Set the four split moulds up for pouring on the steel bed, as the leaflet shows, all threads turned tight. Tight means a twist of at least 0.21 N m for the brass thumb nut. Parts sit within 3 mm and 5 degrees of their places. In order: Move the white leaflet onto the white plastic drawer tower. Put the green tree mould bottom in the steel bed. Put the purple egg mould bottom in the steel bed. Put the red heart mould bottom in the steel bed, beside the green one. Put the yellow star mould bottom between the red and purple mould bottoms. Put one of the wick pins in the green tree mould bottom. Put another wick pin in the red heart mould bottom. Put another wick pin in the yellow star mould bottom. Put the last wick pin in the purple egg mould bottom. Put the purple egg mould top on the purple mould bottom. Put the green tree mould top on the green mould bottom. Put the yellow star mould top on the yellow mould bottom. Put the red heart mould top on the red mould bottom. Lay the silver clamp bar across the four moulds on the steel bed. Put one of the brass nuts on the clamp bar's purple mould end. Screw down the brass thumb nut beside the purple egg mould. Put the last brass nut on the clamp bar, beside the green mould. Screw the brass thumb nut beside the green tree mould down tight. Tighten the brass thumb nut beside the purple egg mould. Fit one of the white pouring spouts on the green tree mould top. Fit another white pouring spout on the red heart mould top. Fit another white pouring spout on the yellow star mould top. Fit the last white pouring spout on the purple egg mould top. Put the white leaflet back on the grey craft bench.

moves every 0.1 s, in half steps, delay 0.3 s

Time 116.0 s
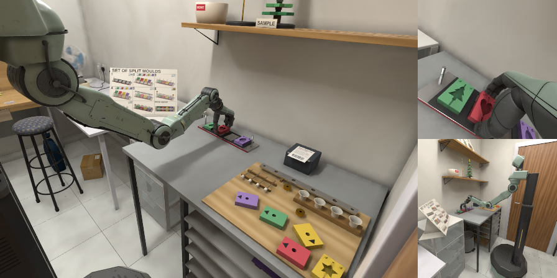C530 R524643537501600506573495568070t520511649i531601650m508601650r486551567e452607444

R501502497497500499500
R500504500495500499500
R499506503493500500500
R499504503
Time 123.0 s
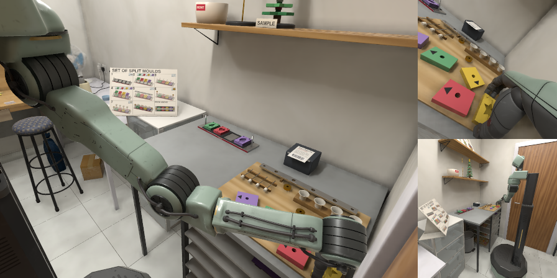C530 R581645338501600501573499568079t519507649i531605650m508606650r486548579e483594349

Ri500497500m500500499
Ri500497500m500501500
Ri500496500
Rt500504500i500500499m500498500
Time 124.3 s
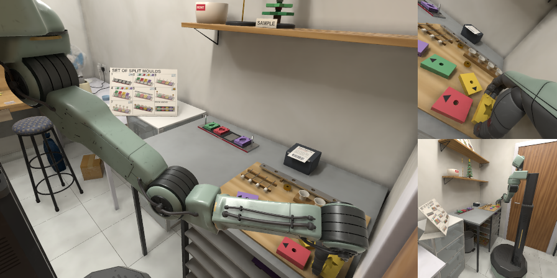C530 R580638342502600501573498568070t520510649i530599650m508599650r486549573e483595350

R469498626
R468500625r500501497
R467500623
R465500624
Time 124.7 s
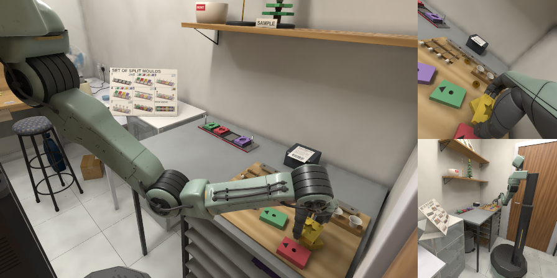C530 R574634366502600501573498568070t519510649i531599650m508599650r486550570e478607361

R462500623503500501500r500501499
R461500621
R459500618
R456500620
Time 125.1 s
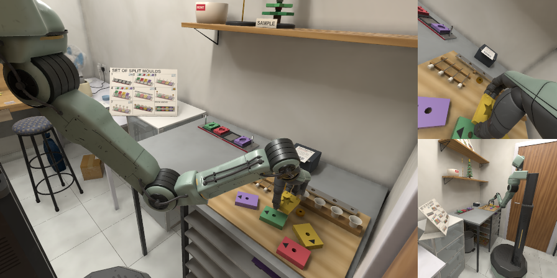C530 R567634393502600501573498568070t519510649i531599650m509599650r486551568e472616375

R453500619503500501500
R455498618
R455498618
R456500620503498501500
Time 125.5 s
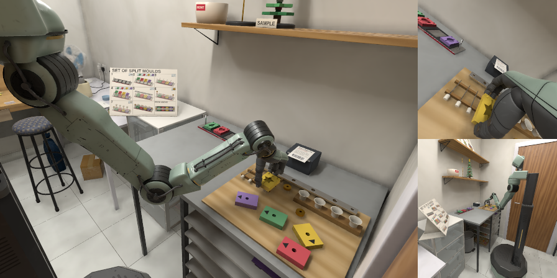C530 R557635420502600502573497568070t519510649i531599650m509599650r486551567e465622387

R460500620
R463500620
R469498622
R472500624503500501500
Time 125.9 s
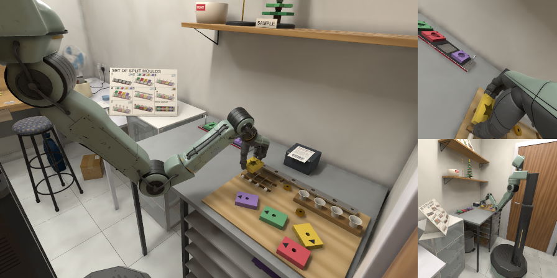C530 R547635446501600503573497568070t519510649i531599650m509599650r486551567e459625399

R477500624
R481498624
R485498626t502520499m499490498
R487498625
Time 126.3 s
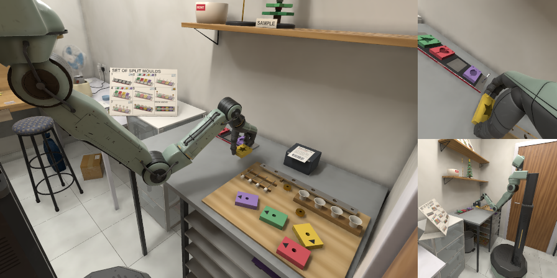C530 R541635473501600504573497568070t519510649i531599650m509599650r486551567e457623411

R487500625
R489502622503500498500
R490508607
R493514585
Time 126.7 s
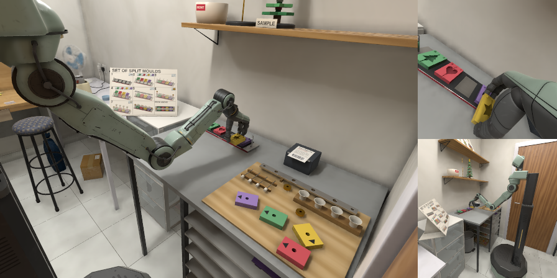C530 R537635501500600504573497568070t520510649i531599650m508599650r486551567e457617425

R496522553
R499524526
R501520509
R503512501
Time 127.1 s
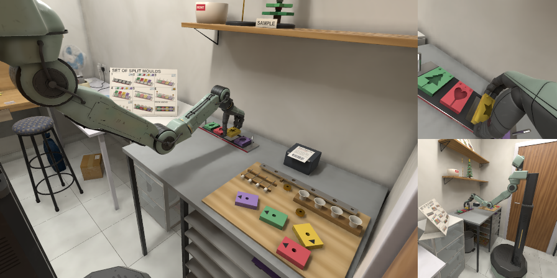C530 R535637523500600505573497568070t520510649i531599650m508599650r486551567e458608437

hold
hold
hold
hold
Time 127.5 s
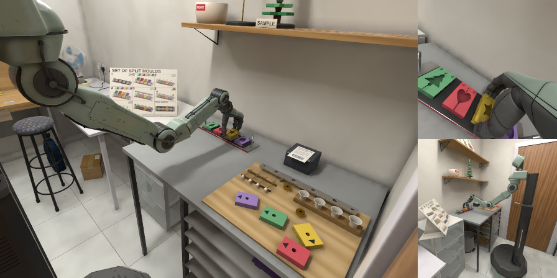C530 R535641525501600505573496568070t520510649i531599650m508599650r486551567e457608439

Rt500520498
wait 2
R500504500
R501510502500498500500
R501510502
R500508500
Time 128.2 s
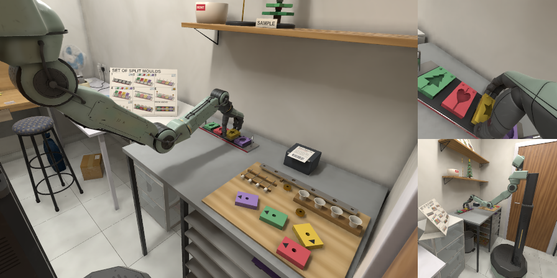C530 R535641525501600505573495568070t520510649i531599650m508599650r486551567e457608439

R498504497
R499502494
R500502496497500499500
R500504500493500500500
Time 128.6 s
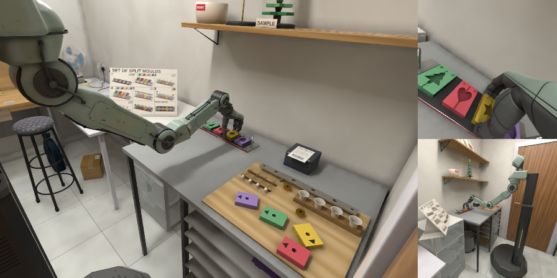C530 R535644525501600505572496569070t520510649i531599650m508599650r486551567e457608438

R500506504493500500500
R500504504495500499500
hold
R500502500
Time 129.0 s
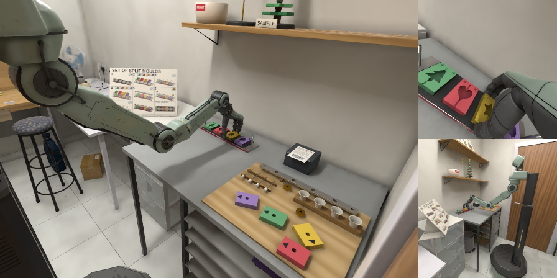C530 R535644525501600502572497569070t520510649i531599650m508599650r486551567e457608439

hold
hold
R500500500t500510500i499495500m500495499
Rt500499500i500499500m500499500
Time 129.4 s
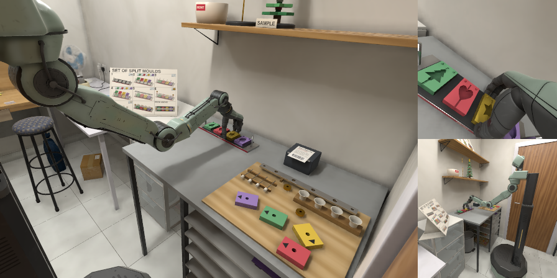C530 R535645525502600501572498569070t520510649i531599650m508599650r486551567e457607440

R500498500i500501500m500501500
hold
Rt500501500i500501500m500501500
R500496500t500499500i500502500m500501500
R500482500t500497500i500504500m500504500
R500470500t500496500
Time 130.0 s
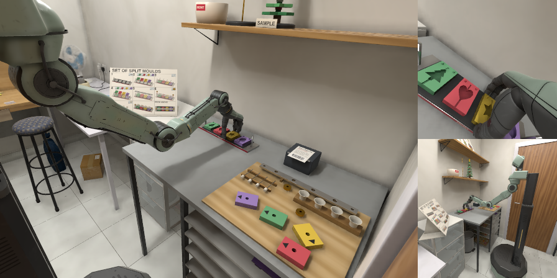C530 R535645525502600501572498569074t520507649i531601650m508601650r486551567e457607440

R500468500t500499500i500503500m500503500r500499502
R500474500t500502500r500499506
R500482500r500499508
R500490500r500499507
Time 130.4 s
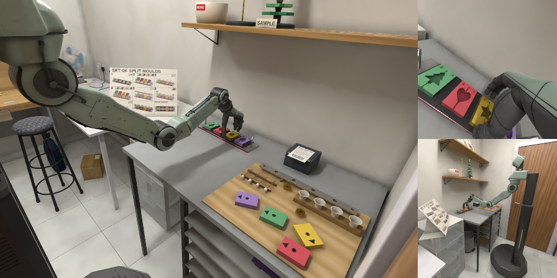C530 R535640525502600501572498569081t520504649i531604650m508604650r486551567e458606440

Rr500499506
R500498500r500499504
Rr500499503
hold
